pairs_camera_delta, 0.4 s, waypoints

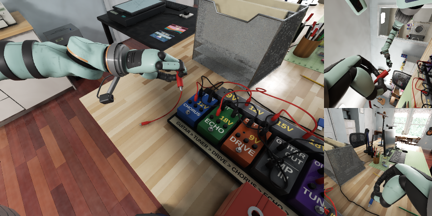R 520 -42 219, -44 17 88, 65 -62 44, 0, tips 14 34 90, 16 44 91, 6 37 57. L 41 -66 301, 87 19 46, -48 9 87, 0, tips 17 -30 90, 15 -48 91, 5 -38 52. Base. Head 16 38. Camera 479, -7 -62 -78

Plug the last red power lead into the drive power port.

R: position x=+1 y=+0 z=+0 rotation rx=+0.0 ry=-0.1 rz=+0.0 thumb thumb_x=+0 thumb_y=+1 thumb_z=+0 index index_x=+0 index_y=-2 index_z=-1 middle middle_x=+0 middle_y=+0 middle_z=+0 | L: position x=+120 y=+37 z=+36 rotation rx=+24.7 ry=-6.4 rz=+7.9 grip=-1 thumb thumb_x=+2 thumb_y=-18 thumb_z=-11 index index_x=+4 index_y=+17 index_z=-13 middle middle_x=+0 middle_y=+0 middle_z=+0 | base forward=+0 left=+0 turn_left=+0.0 | head pan=-0.1 tilt=+0.0
